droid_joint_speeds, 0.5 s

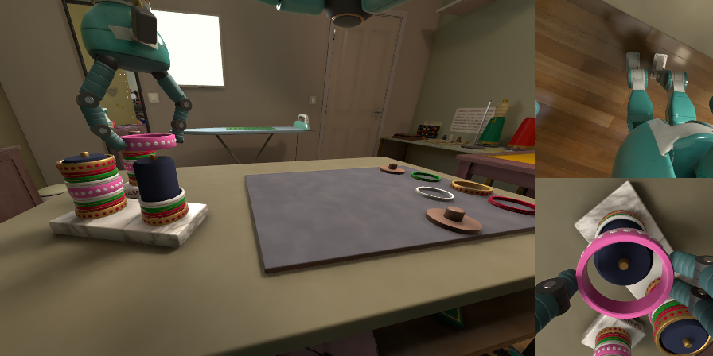R joints 108 45 -68 91 -84 95 145, 505 -58 160, -1 2 -100, -25 97 2, 64, tips 0 -41 145, 12 40 146, -12 40 146. L joints 105 68 -37 124 -57 115 0, 328 179 304, 0 0 -100, 0 -100 0, 126, tips 0 75 145, 12 -74 147, -12 -74 147. Torso joints 435. Base. Head -34 20. Camera 181 -52 192, 78 -53 -34, -56 -83 0

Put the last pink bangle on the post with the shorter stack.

[-0.05, -0.02, -0.03, 0.00, -0.05, -0.05, -0.01, 0.61, 0.000, 0.000, 0.000, 0.000, 0.000, 0.000, 0.000, 0.000, 0.000, 0.00, 0.00, 0.00, 0.00, 0.00, 0.00, 0.00, 0.00, 0.000, 0.000, 0.000, 0.000, 0.000, 0.000, 0.000, 0.000, 0.000, 0.000, 0.000, 0.000, 0.000, 0.00, 0.00]
